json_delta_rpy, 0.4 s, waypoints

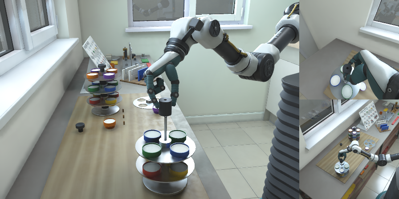R 731 -86 255, 13 48 -87, 97 -25 0, 15, tips 15 25 124, 16 66 126, 7 44 63, -10 42 56, -22 41 51. Base. Camera 1083 428 504, -48 -80 -36, -85 52 -1

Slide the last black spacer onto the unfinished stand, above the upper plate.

{"arm": {"position": {"x": -0.1, "y": -0.6, "z": -9.5}, "grip": 0.00, "thumb": {"thumb_x": 1.9, "thumb_y": 17.3, "thumb_z": -4.6}, "index": {"index_x": 2.4, "index_y": -17.4, "index_z": -5.2}, "middle": {"middle_x": 0.0, "middle_y": 0.0, "middle_z": -0.1}, "ring": {"ring_x": -0.1, "ring_y": -0.5, "ring_z": 0.2}, "little": {"little_x": 0.3, "little_y": 0.0, "little_z": -0.1}}, "base": {"forward": 0.0, "left": 0.1, "turn_left": 0.0}}
